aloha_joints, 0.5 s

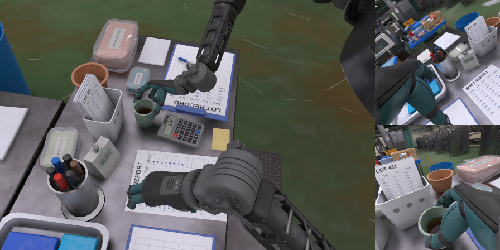R joints 60 55 -99 106 0 -64 164, 582 -265 75, 60 35 -72, 50 -86 0, 65, tips 15 6 125, 24 86 125, 6 86 126, -10 40 66. L joints 38 27 -27 107 40 -88 13, 578 143 267, 1 -4 -100, -91 42 -3, 96, tips 15 12 123, 21 -106 124, 4 -106 125, -13 -107 122. Torso joints 377. Base. Camera 613 372 846, -16 -57 -81, -98 20 6
[0.670, 0.470, -0.472, 1.875, 0.690, -1.530, 0.229, 1.00, 0.015, 0.012, 0.123, 0.021, -0.106, 0.124, 0.004, -0.106, 0.125, -0.013, -0.107, 0.122, 1.044, 0.965, -1.728, 1.842, 0.000, -1.111, 2.854, 0.68, 0.015, 0.006, 0.125, 0.024, 0.086, 0.125, 0.006, 0.086, 0.126, -0.010, 0.040, 0.066, 0.377, 0.000, 0.000, 0.000]

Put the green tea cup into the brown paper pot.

[0.674, 0.469, -0.472, 1.875, 0.691, -1.534, 0.230, 1.00, 0.015, 0.012, 0.123, 0.021, -0.106, 0.124, 0.004, -0.106, 0.125, -0.013, -0.107, 0.122, 1.024, 1.013, -1.656, 1.901, 0.021, -1.123, 2.799, 0.50, 0.016, 0.027, 0.123, 0.023, 0.074, 0.124, 0.006, 0.075, 0.123, -0.010, 0.040, 0.060, 0.375, 0.000, 0.000, 0.000]
